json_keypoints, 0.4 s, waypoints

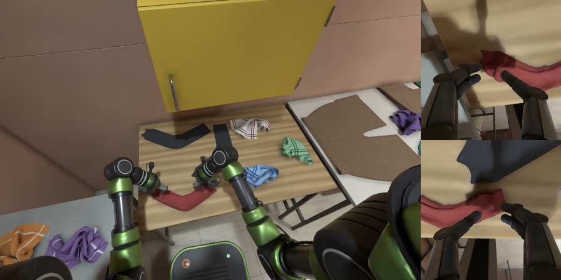R 409 -43 837, 0 0 -100, 17 -99 0, 34, tips 0 -26 145, 12 25 147, -12 25 147. L 419 186 837, 6 0 -100, -22 -97 -1, 34, tips 0 26 146, 12 -25 147, -12 -25 147. Base. Head -9 54. Camera 104 -11 1622, 57 -9 -81, -15 -99 0
{"right": {"points": [408.5, -42.8, 957.2, 404.5, -16.1, 837.3, 413.5, -69.0, 837.2], "thumb": [0.0, -26.0, 145.4], "index": [11.5, 24.6, 146.9], "middle": [-11.5, 25.1, 146.8]}, "left": {"points": [412.4, 186.2, 956.5, 413.0, 160.2, 836.3, 425.1, 212.6, 837.0], "thumb": [0.0, 25.9, 145.7], "index": [11.5, -24.7, 146.8], "middle": [-11.5, -25.3, 146.7]}, "base": [0.0, 0.0, 0.000], "head": [-0.152, 0.951]}

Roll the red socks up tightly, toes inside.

{"right": {"points": [409.7, -45.3, 956.8, 404.1, -11.1, 838.8, 412.6, -64.1, 835.3], "thumb": [0.0, -26.0, 145.3], "index": [11.5, 24.7, 146.8], "middle": [-11.5, 25.2, 146.7]}, "left": {"points": [417.3, 183.7, 956.4, 416.3, 151.3, 837.8, 427.1, 204.1, 835.6], "thumb": [0.0, 26.0, 145.6], "index": [11.5, -24.8, 146.7], "middle": [-11.5, -25.4, 146.6]}, "base": [0.2, 0.0, 0.000], "head": [-0.152, 0.949]}
